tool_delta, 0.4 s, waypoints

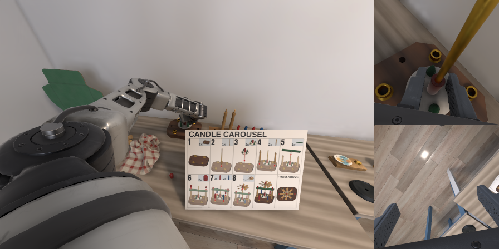R 391 72 -151, 0 100 0, -64 0 77, 110. L -16 460 667, -37 64 67, 87 -1 49, 30. Base. Head 50 37. Camera 559, 0 60 80, 100 0 0

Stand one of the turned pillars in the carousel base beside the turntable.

L500501472500500500500 B500500500
